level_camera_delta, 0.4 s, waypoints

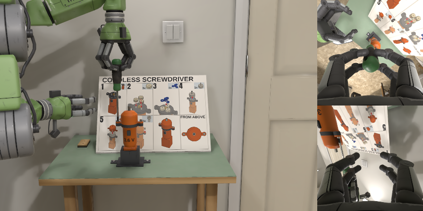R -242 214 1025, 57 6 82, -82 0 57, 47, tips 18 -32 147, 18 32 147, -18 32 147, -18 -32 147. L -135 107 1015, 0 100 0, 75 1 67, 9, tips 20 14 130, 18 -11 132, -18 -12 131, -18 10 132. Base. Camera 418, 0 21 98, 100 1 0

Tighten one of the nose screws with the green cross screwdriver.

R500500500499500500500t500500500i500500500m500500500r500500500 L499498503500431500491t499486490i500521486m500518489r500481487 B500500500
